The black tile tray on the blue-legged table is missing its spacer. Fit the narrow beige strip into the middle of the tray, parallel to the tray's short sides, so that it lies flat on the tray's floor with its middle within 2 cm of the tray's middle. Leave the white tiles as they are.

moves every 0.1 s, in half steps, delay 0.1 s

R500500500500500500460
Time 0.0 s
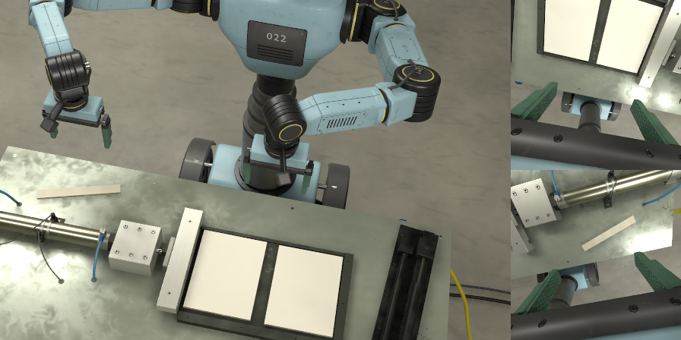C554 R418832502500600501402500518110e396790571 L523828472500600500402500519110e590785503

R502510501500508500460 L512500499
R504526505500522500460 L533500497
R507544508500540500463 L555500495
R510558510500556500500 L569500494
R512568511498562499500 L579500493
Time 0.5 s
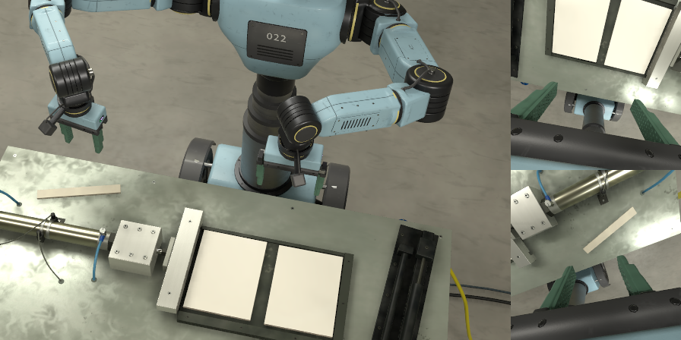C554 R418838502500600501406500534063e395792572 L530828472500600500402500519110e597786504

R512576511498564499500 L587500490
R513580514500566500500e493520508 L591500492
R513582514500566500500e495518504 L592500493
R513580514498564499500e495520504 L592500490
R513580514498564499500 L592500490
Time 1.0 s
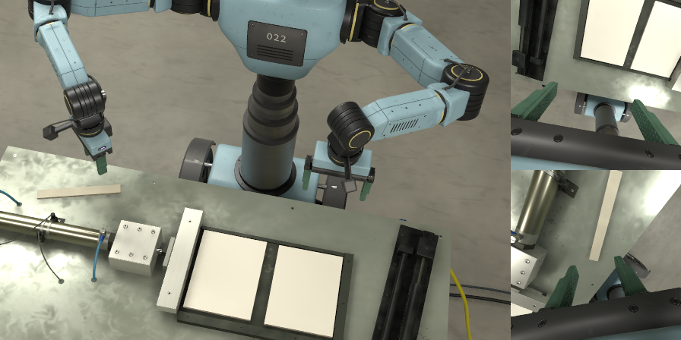C554 R422859506500600501443499582054e393798574 L554828469500600500402500519110e616788508

R511572513500556500500 L586500492
R512562511501544498500 L578500494e548504528
R510546507498526499500 L565500494
R504532505498510499500 L550500495
R503518504 L531502496
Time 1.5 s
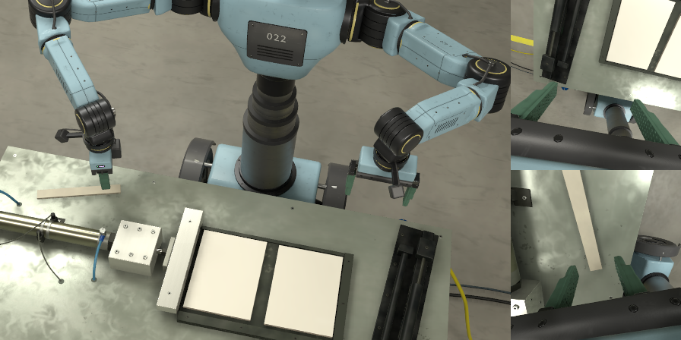C554 R425878509500600500486500599054e393804574 L577828467500600500402500519110e631790516

R501508503
hold
L500498500
hold
R502508496 L500500500
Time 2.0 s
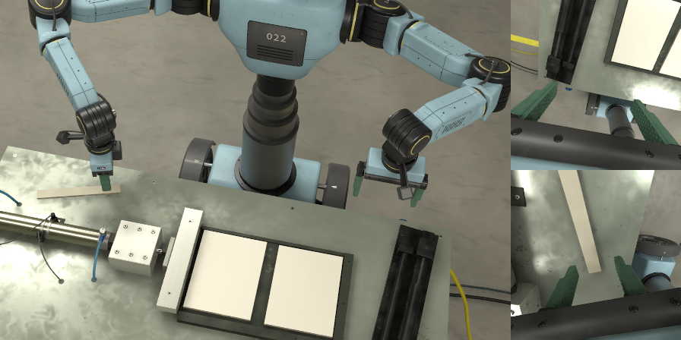C554 R425880509500600500487500599054e393805574 L580828467500600500402500519110e633791517

R502520492
R503530490
R502536492
R502532496
R501522498
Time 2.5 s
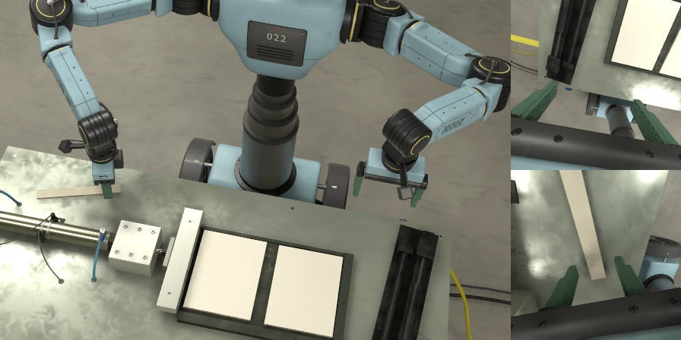C554 R426887508500600500487500599054e394807571 L580828467500600500402500519110e633791517

R501512498
hold
R500500500
hold
R500500500500500500460
R500500500500500500460
R500500500500500500460
hold
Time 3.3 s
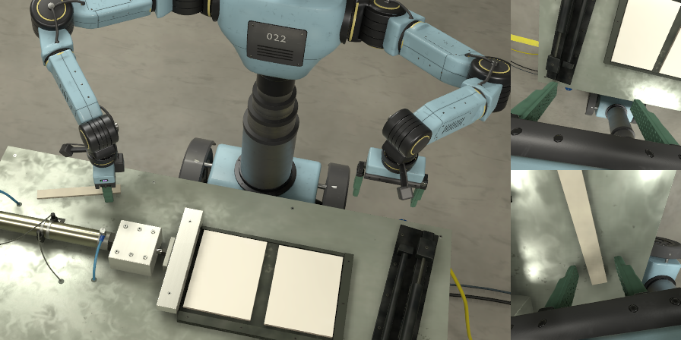C554 R426889507500600500487500599054e394808570 L580828467500600500402500519110e633791517

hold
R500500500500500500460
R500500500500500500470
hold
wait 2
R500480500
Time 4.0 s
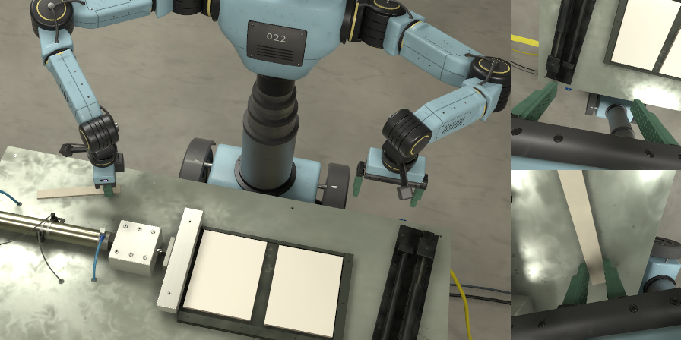C554 R426889507500600500487500599023e394808570 L580828467500600500402500519110e633791517

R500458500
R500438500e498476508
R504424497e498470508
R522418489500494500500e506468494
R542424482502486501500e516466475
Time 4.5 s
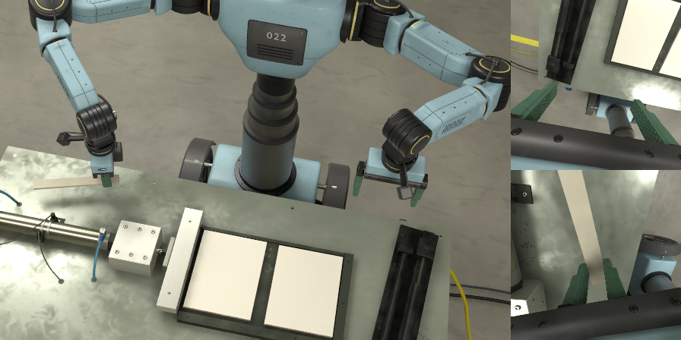C554 R426878507500600500487500599023e393803572 L580828467500600500402500519110e633790517

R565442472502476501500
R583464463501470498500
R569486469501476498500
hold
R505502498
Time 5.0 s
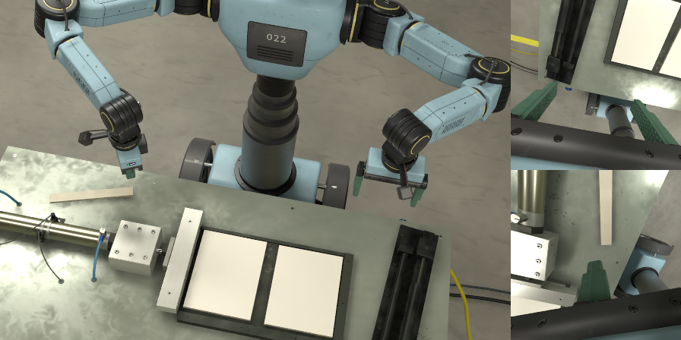C554 R443863500500600501467499594000e400797560 L580828467500600500402500519110e633791517

hold
hold
R493514505500504500540
R482530513500508500540
R470544518500512500540
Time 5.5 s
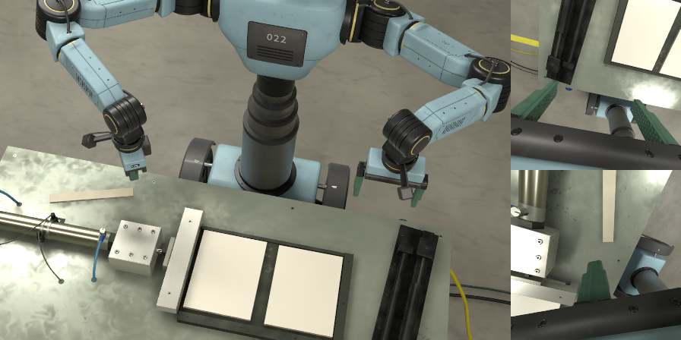C554 R443864500501600501467500594000e400798560 L580828467500600500402500519110e633791517

R466552520500516500540
R469552520499518502540
R472546519499518502540
R476534514500514500538
R485524510500510500500
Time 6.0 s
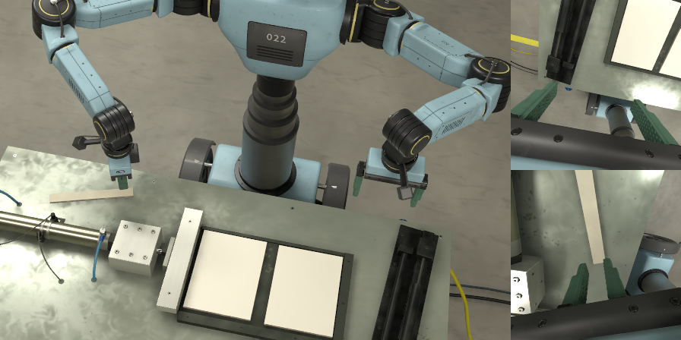C554 R436876505500600500480500598023e396804566 L580828467500600500402500519110e633791517

R494512503
hold
R500500500
hold
R500502500
R502512496
R505524496
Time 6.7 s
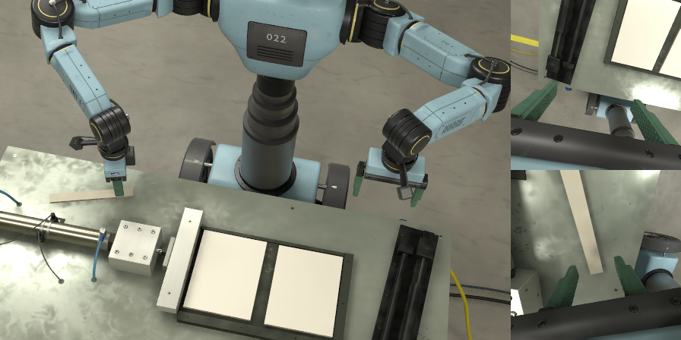C554 R433880506500600500486500599054e395805567 L580828467500600500402500519110e633791517

R505530496
R502532496
R501526498
R501516498e504500493
R500508500
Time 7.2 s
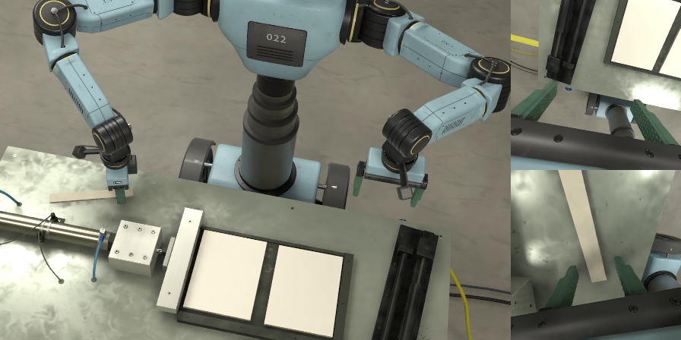C554 R434887505500600500486500599054e397808565 L580828467500600500402500519110e633791517

hold
hold
hold
R502500501500500500460
R500500500500500500460
R500500500500500500460
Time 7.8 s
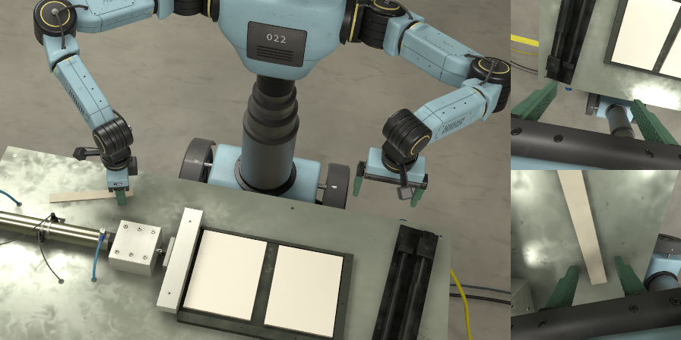C554 R434889505500600500486500599050e397808564 L580828467500600500402500519110e633791517

R500500500500500500464
hold
hold
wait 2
R500480500
R500456500
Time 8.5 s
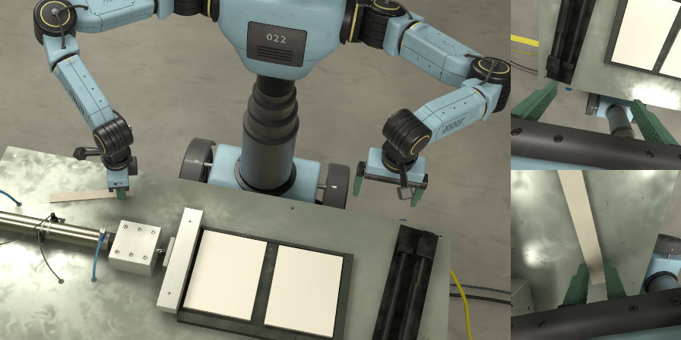C554 R434889505500600500486500599023e397808564 L580828467500600500402500519110e633791517

R501434498
R504422497
R522418489500492500500
R545424479501484498500e521462470
R570444467503474499500
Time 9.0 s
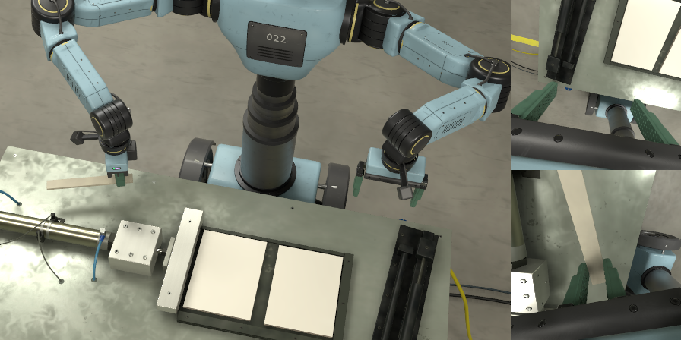C554 R435873505500600500485500599023e396802566 L580828467500600500402500519110e633791517

R587468461502468501500
R593490457500466500500
R594500455499464497500
R595504458499464497500
R595506458500464500500e569498435
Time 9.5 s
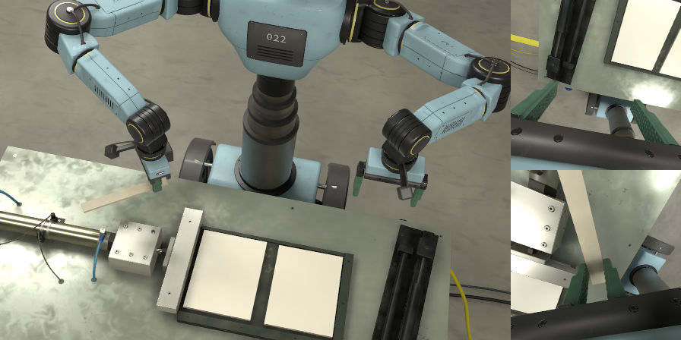C554 R456863495500600501458499591023e409797548 L580828467500600500402500519110e633791517

R594508455500464500500e578500435
R594508455500464500500
R593508457499464497500
R593508457498464499500
R593508457498466499500
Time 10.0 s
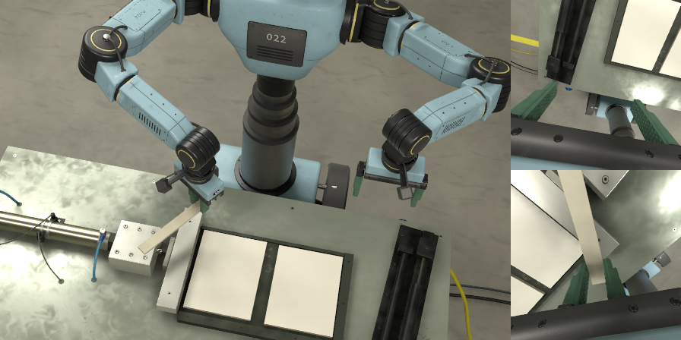C554 R485865482501600502427499568023e431798531 L580828467500600500402500519110e633791517

R593508457498466499500
R593508457500464500500
R591508458500464500500
R583508460498464499500
R572506464498466499500
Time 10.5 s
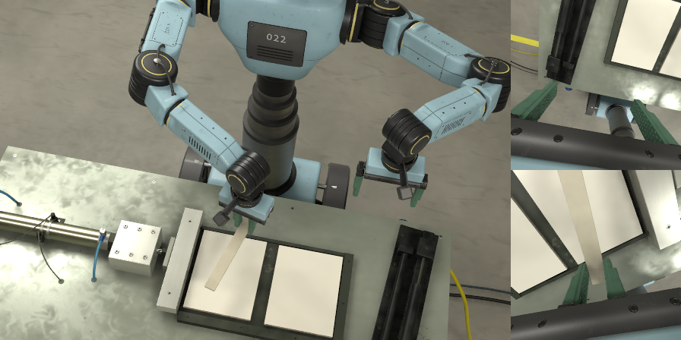C554 R509867471501600504410499543023e459804521 L580828467500600500402500519110e633791517

R556506471498472499500
R540504481497480501500
R520502488
R505500496500498500500
hold
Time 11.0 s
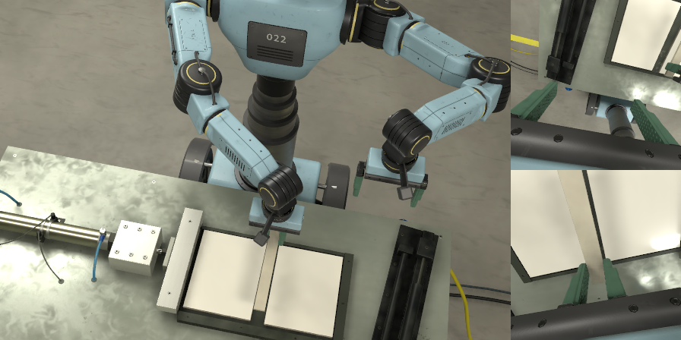C554 R525869463501600503402500518023e480809521 L580828467500600500402500519110e633791517

hold
R499518502
R497536505
R497550505500498500500
R498552504
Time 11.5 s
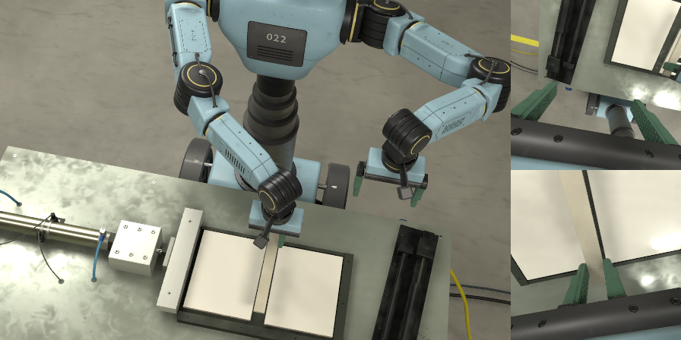C554 R525873464501600504402500518023e480811521 L580828467500600500402500519110e633791517

R500548504
R501536503
R500526500
R500514500
R500506500
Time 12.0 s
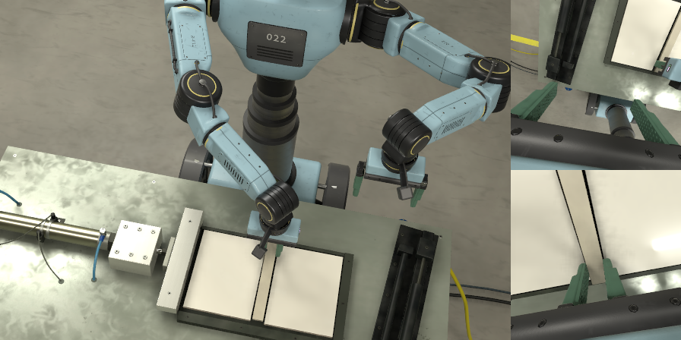C554 R525884464501600504402500517023e480817521 L580828467500600500402500519110e633791517

R500502500
hold
hold
R500500500500500500510
R500500500500500500509
hold
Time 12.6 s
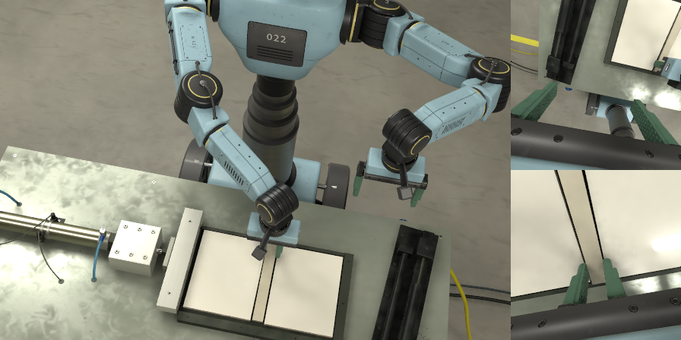C554 R525885465501600504402500517025e480818521 L580828467500600500402500519110e633791517

hold
R500496500500500500540
R500482500500500500540
R500464500500500500540
R502446505500500500540
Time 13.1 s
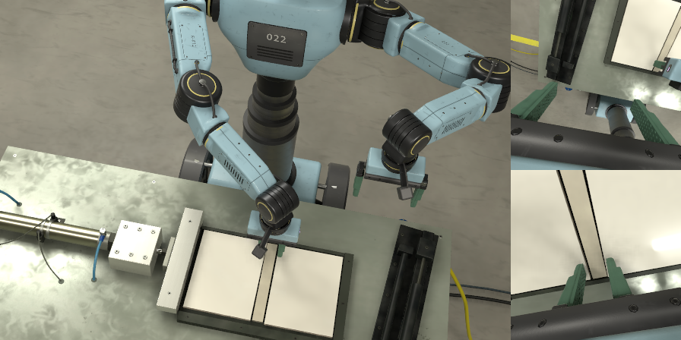C554 R525882465501600504402500517032e480817521 L580828467500600500402500519110e633791517

R501432510500500500540
R501426514500500500540
R504426518500500500540
R504436518501500498540
R503452515503500499538
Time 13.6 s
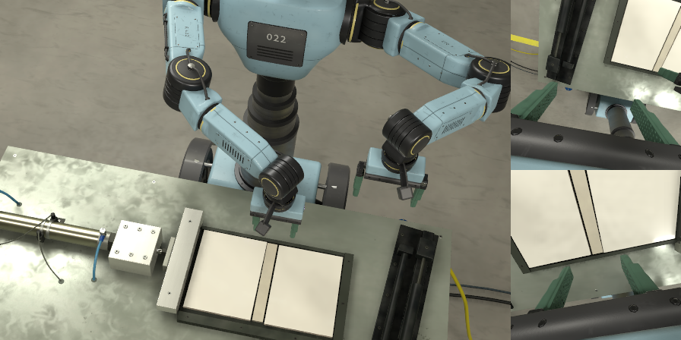C554 R525865468501600503401500517072e474806521 L580828467500600500402500519110e633791517

R501476510502500501500
R501492503
hold
hold
hold
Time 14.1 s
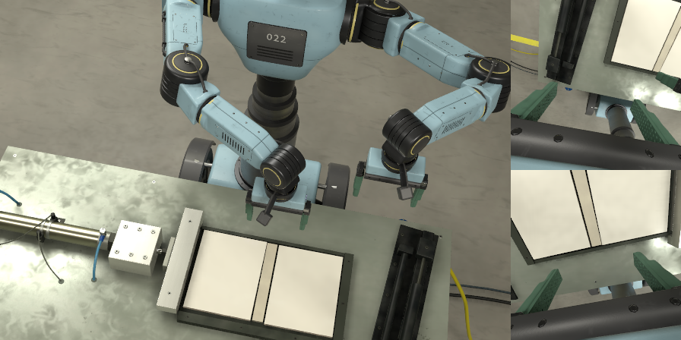C554 R526858470501600504401500517107e473802521 L580828467500600500402500519110e633791517

hold
hold
hold
hold
hold
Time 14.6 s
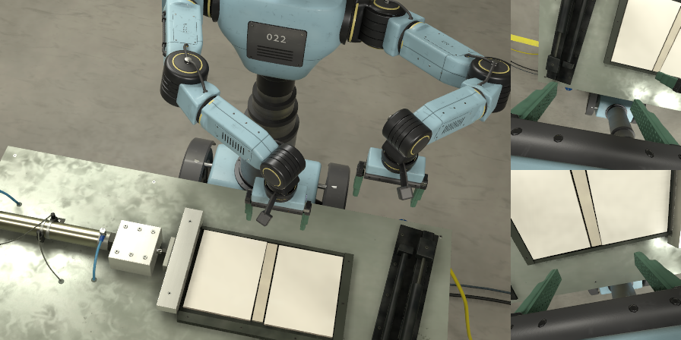C554 R526858470501600504401500517110e473802521 L580828467500600500402500519110e633791517

hold
hold
hold
hold
hold
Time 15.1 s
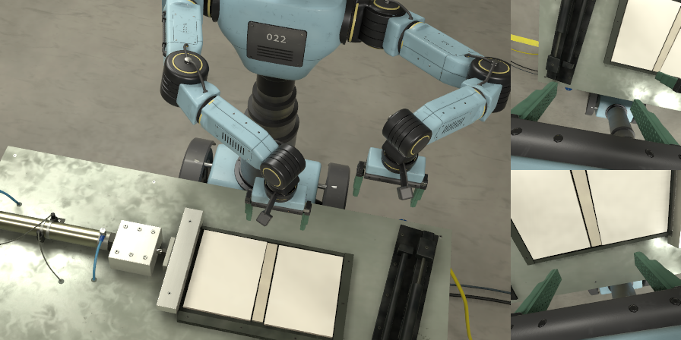C554 R526858470501600504401500517110e473802521 L580828467500600500402500519110e633791517

done
